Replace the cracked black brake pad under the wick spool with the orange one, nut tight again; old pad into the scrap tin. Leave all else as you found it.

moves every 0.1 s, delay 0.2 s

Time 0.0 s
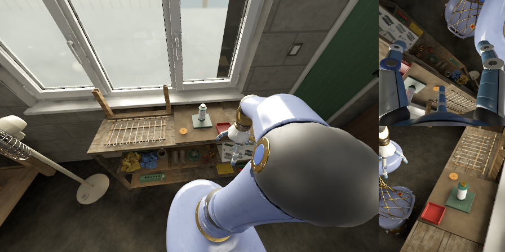C548 R552629334500600500405500468142t500418647i571541647m429541647e529532264

hold
B502500496
B507500486
B514499472
B521498458
B528498445
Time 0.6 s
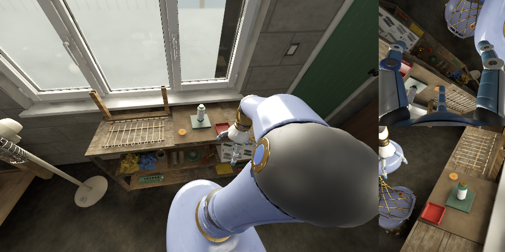C548 R552629334500600500405500468142t500418647i571541647m429541647e529532265

B532498435
B535497429
B537496425
B538496424
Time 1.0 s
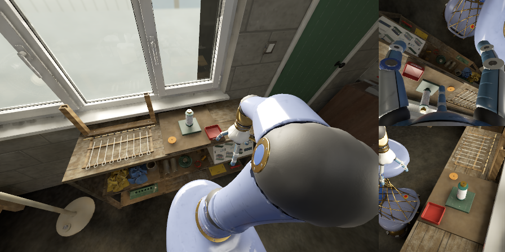C548 R552629334500600500405500468142t500418647i571541647m429541647e530532262

B537497427
B535497432
B530498440
B524498451
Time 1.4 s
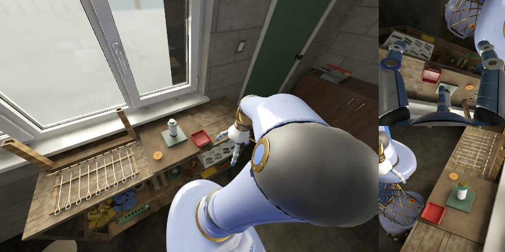C548 R552629334500600500405500468142t500418647i571541647m429541647e530532262

B518499465
B511500479
hold
hold
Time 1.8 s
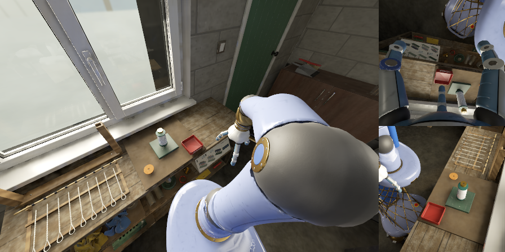C548 R552629334500600500405500468142t500418647i571541647m429541647e529532263

hold
hold
hold
hold
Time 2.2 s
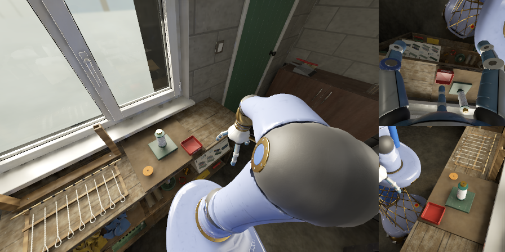C548 R552629334500600500405500468142t500418647i571541647m429541647e529532264

R494500503500508500500t500504500i496498500m504498500
R486500506500519500500t500510500i492495500m508495500
R475499510500534500500t500512500i490494500m510494500
R465499514500546500500t500510500i491495500m509495500
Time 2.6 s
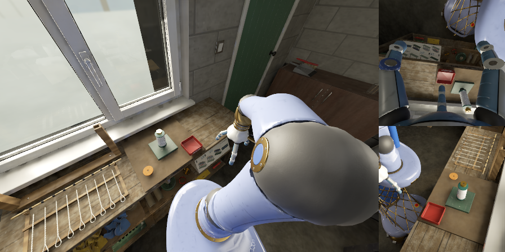C548 R550629335500600500403500475142t500420647i569540647m431540647e529532265

R460499516500553501500t500507500i491495500m509495500
R458500517500556501500t500506500i491495500m509495500
R458500517500558501500t500505500i491495500m509495500
R457499517500558501500t500506500i491495500m509495500
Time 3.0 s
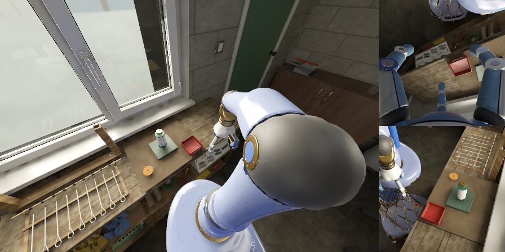C548 R536629341501600500409501541116t500433647i557533647m443533647e528532267

R457499517501557501500t500507500i491495500m509495500
R458499517501557501500t500508500i491494500m509494500
R458500517500557501500t500508500i491494500m509494500
R458500517500557501500t500508500i496498500m504498500
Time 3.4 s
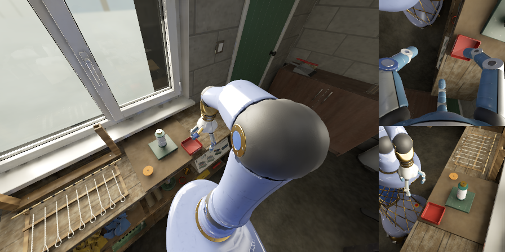C548 R518629348501600500470500595095t500441647i546527647m454527647e525532274

R457499517500557501500t500508500i496498500m504498500
R457499517501557501500t500508500
R458500518501557501500t500499499i496498499m504498499
R458500518500557501500t500504499i491495498m509495498
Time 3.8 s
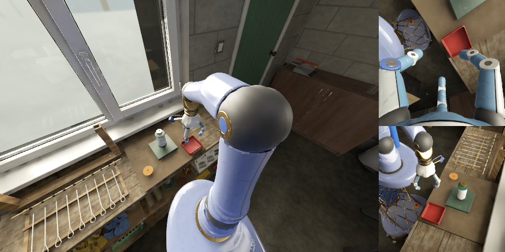C548 R500629356501600499550500587079t500451647i540523647m460523647e522533284

R458499517500557500500t500501500i499499500m501499500
R457499517500558500500t500508499i494496499m506496499
R457499517501558500500t500502500i504502501m496502501
R458500518501557501500
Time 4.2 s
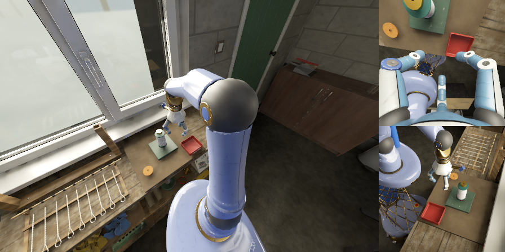C548 R482628363501600499598499521068t500454646i535520646m465520646e516535294

R458500517501557501500
R461500516500554500500
R470500512500542500500i501501500e475512510
R480501509500528500500e467510497
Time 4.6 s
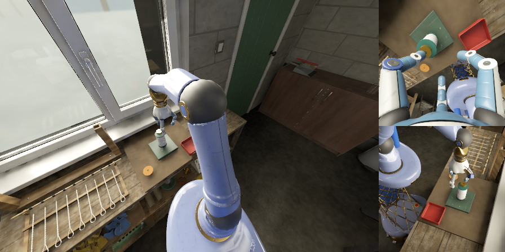C548 R464628370500600500582500442071t500456646i538521647m463521647e506541303

R486501506500521500500e456512486
R485500505501519500500e450517482
R487499505501516500500e454520484
R490498505501513500500e462520488
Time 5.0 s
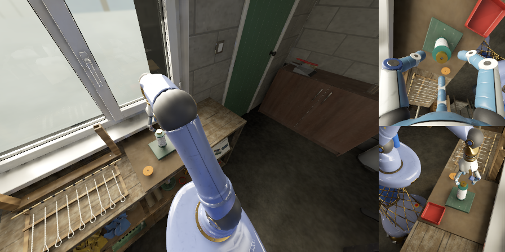C548 R456629374500600499551499414072t500456646i538522647m462522647e492546304

R495499504501508500500e477513493
Re491506497
hold
R501500500500501500500
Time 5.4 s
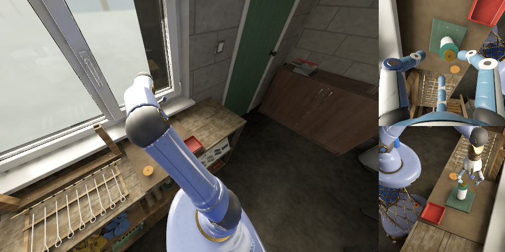C548 R452628375500600500536500407072t500456646i538522647m462522647e476553298

hold
R500500500500500500500
hold
hold
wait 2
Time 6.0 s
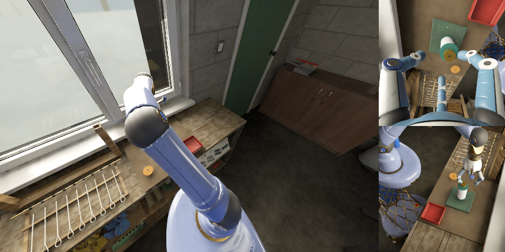C548 R452628375500600500536500407072t500456646i538522647m462522647e476554298

R501499501
hold
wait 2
R504506496t500502500i497498500m503499500
R507513492t500505500i496497500m505498500
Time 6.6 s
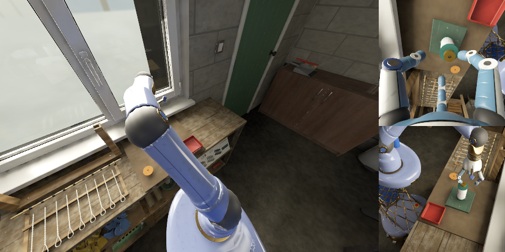C548 R452628376500600500536500407072t500456646i538522647m462522647e476554298

R508521490i496497500m505497500
R507525491t500505500i495497500m505497500
R505523494t500505500i495498500m505497500
R503516497i495498500m505497500
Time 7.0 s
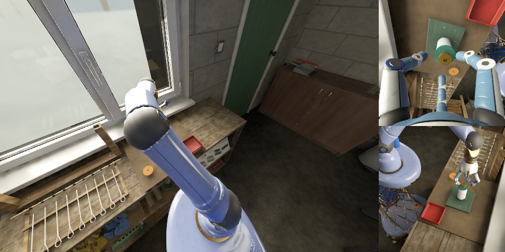C548 R455635373500600500536500407064t500460646i535520647m466520647e476553297

R501508499t500504500i495497500m505497500
Rt500504500i495497500m505497500
Rt500504500i495497500m505497500
Rt500504500i495497500m505497500
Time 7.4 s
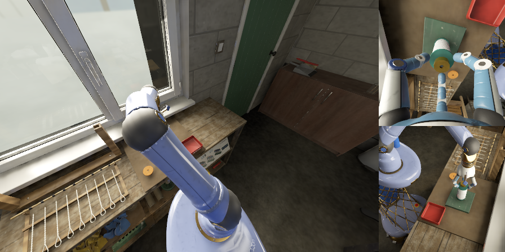C548 R456640371500600500536500407052t500465646i529517647m472516647e475553296

Rt500504500i495497500m505497500
Rt500504500i495497500m505497500
Rt500504500i495497500m505497500
Rt500504501i495497500m505497500
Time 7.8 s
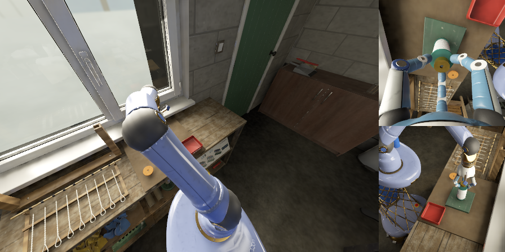C548 R456640371500600500536500407040t500470646i523514647m477513647e475553296

Rt500504501i495497500m500500499
Rt500505500i498499500m500500499
Rt500506499i499500499
Rt500506499i500500499
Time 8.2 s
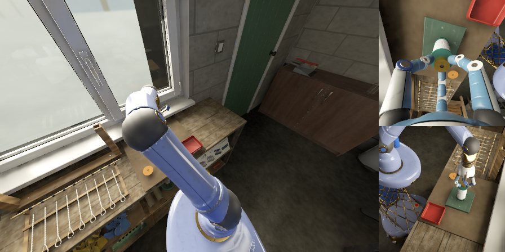C548 R456640371500600500536500407032t500476647i519511647m478512647e475553296

Rt500501499i497498498m502499499
Rt500505498i490494496m509495497
Rt500510496i484490493m515491494
Rt500513494i482489491m518490491
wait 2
R499499500500485500500
R499499499500467500500
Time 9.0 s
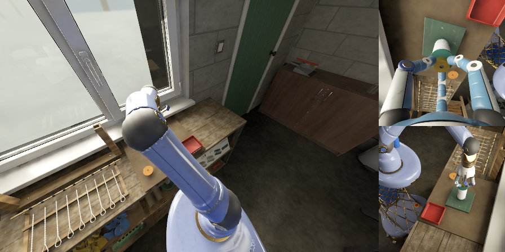C548 R456640371500600500536500407028t500479646i518510646m480512646e475553296

R499499499500452501500i483490491m516491492
R499499499500444501500
R500499499500440500500
R500499499501439500500
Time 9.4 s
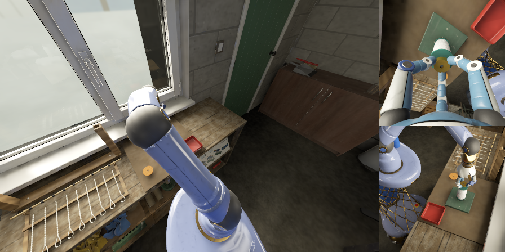C548 R456641371500600500570500429027t500479646i518510646m480511646e478552298

R500499499500438501500
R500499499500438501500
R500499499500439500500e510496505
R501499499500439500500
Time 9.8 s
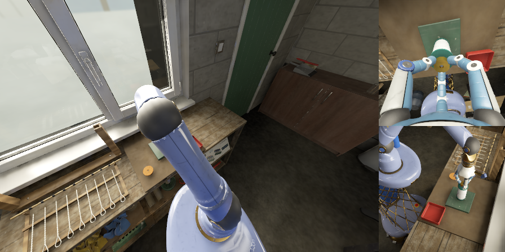C548 R456641371500600500600500509028t500479646i518510646m480511646e484549301

R501499499500438500500
R501498499500438501500
R501498499500439501500
R501498500500439500500
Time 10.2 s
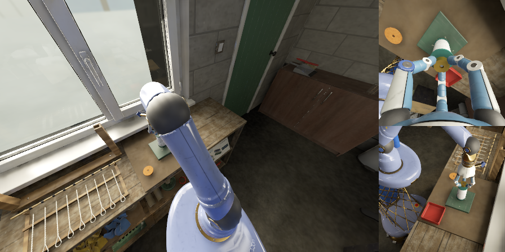C548 R455641371500600500555499584028t500479646i518510646m480511646e489547303

R501498500500439500500
R501498500500439500500
R501498500500439500500
R501498501500439500500
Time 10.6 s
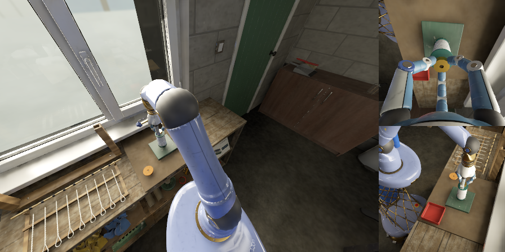C548 R455641371500600500470500595028t500478646i518510646m480511646e493546306

R501498501500438500500
R501498501500438500500
R500498501500439500500e507500504
R500498501500439501500
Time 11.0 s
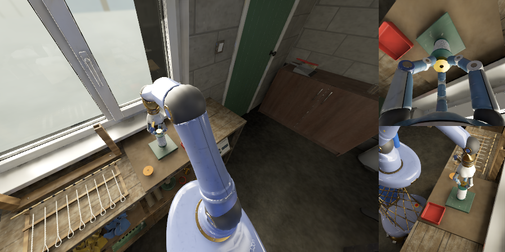C548 R456641371500600500407500536028t500478646i518510646m480511646e498546309

R500498501500438501500
R500498501501439500500
R499498501501439500500
R499498500500438500500
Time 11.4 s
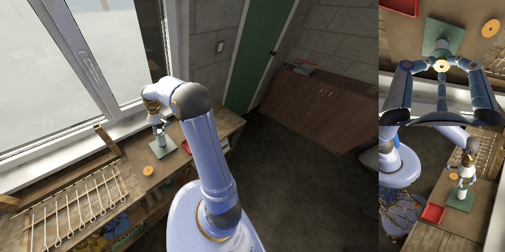C548 R456641371500600499414500449028t500478646i518510646m480511646e501546311

R499498500500438501500
R499498500500439501500
R499498500501439501500
R499498500501441500500
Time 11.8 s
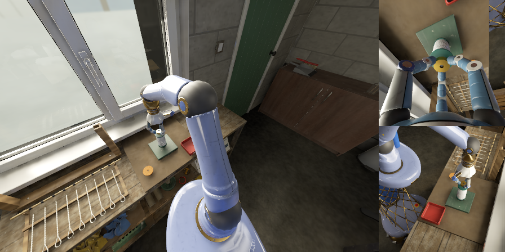C548 R456641371500600500486500401028t500478646i518510647m480511646e505547314

R500499499500452500500e516505514
R500499498499464500500e531514528
R500498499500474501500e537520533
R500497500500487501500
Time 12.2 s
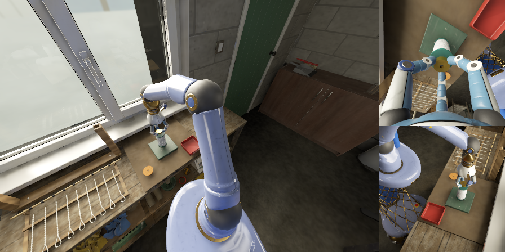C548 R456641371501600500562500422028t500478646i518510647m480511646e510548318

hold
Ri483491492m517493492
R500497499500500501500
hold
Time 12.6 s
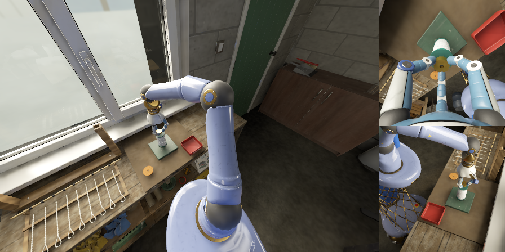C548 R456641371501600500579500438028t500478646i518510647m480511646e519553327

hold
R500499499
hold
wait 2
R500500500
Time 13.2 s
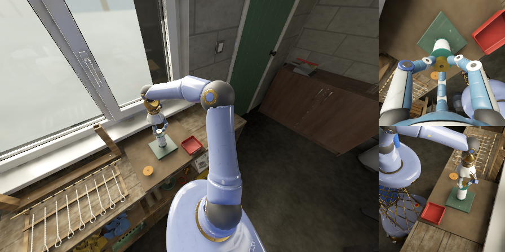C548 R456641371500600500579500438028t500478646i518510647m480512646e519553327

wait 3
R500498500t500510496i486493493m513493494
R500497500500503500500t500504499i494497498m505497498
R500497499500516500500t500499500i501500500m499500500
R500498499500531500500t500499500i501501500m499501500
R500499499500545500500t500498500i501501500m499501500
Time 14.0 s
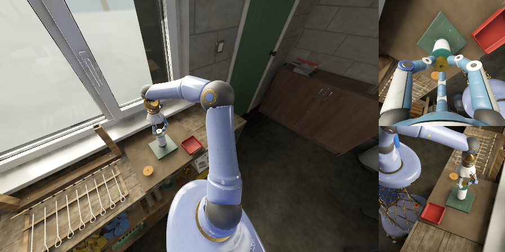C548 R456641371500600500576500435029t500478646i519510647m480512647e519553327

R500500500499556500500t500498499i501502499m498501499
R500499500499561500500t500495499i504503499m496502499
R500499500500561500500t500496500i505503499m497501500
R500500500500561499500
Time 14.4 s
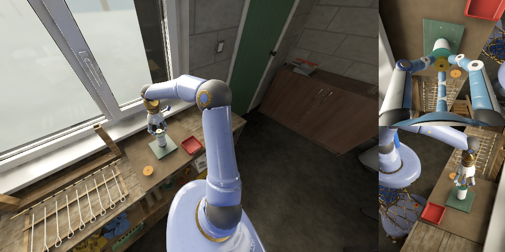C548 R455640371500600500517500401034t500475646i521512647m478513646e516551323

R500500500500561500500
R500500500500561500500
R500500499499561500500
R500500500499561500500
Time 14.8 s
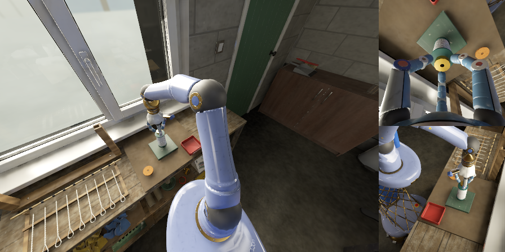C548 R456640371500600500434500425041t500471646i525514646m475514646e511548319

R500499500500561500500
R500499500500561499500i499500500
R500500500499562500500
R500500500499562500500
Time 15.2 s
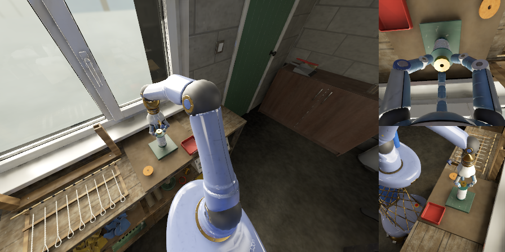C548 R456640371500600500400500505042t500471646i526514646m475514647e507547315

R500500500500561500500
R500500500500561500500
R500500500500561500500
R500500500499561500500
